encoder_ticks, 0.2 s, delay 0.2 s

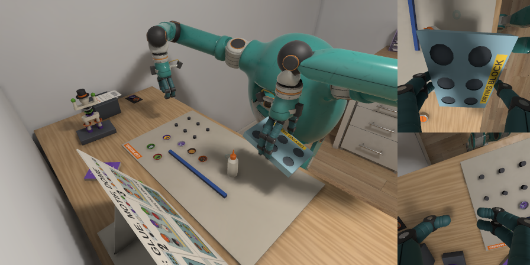R joints 100 97 -54 118 109 -99 -27, 423 -322 118, -1 0 -100, 24 97 0, 42, tips 0 -30 130, 12 29 130, -12 29 131. L joints 125 81 -71 124 -65 95 -107, 397 193 145, -1 0 -100, -100 0 1, 106, tips 0 62 146, 12 -61 147, -12 -60 147. Torso joints 380. Base. Camera 880 442 557, -51 -63 -59, -75 66 -5
3182,3147,1438,3389,3283,927,1743,42,0,-30,130,12,29,130,-12,29,131,3475,2973,1238,3458,1309,3131,832,106,0,62,146,12,-61,147,-12,-60,147,380,0,0,2048

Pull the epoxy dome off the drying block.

3180,3148,1437,3389,3282,929,1742,42,0,-30,130,12,29,130,-12,28,131,3417,3141,1251,3458,1299,3151,658,91,0,34,147,12,-37,148,-12,-36,148,382,0,0,2048
